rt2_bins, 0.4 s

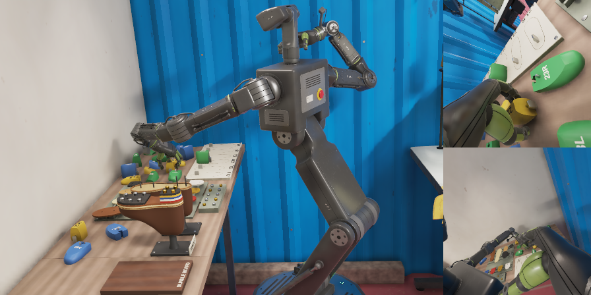R 131 -208 485, -11 91 -40, 98 15 8, 96, tips 15 -12 123, 21 106 124, 4 106 125, -13 107 122, -28 104 102. L 558 198 21, 27 -26 -93, 69 72 0, 51, tips 15 -14 124, 23 -80 125, 6 -80 125, -10 -40 66, -21 -40 59. Base. Camera -924 1642 694, 60 -74 -29, -79 -61 -9

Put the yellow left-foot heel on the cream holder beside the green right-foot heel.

0 128 128 128 128 128 128 0 128 128 128 128 128 128 128 128 128 128 128 128 128 128 128 128 128 126 128 128 128 140 128 123 128 128 133 128 128 133 128 128 128 128 128 128 128 128 128 128
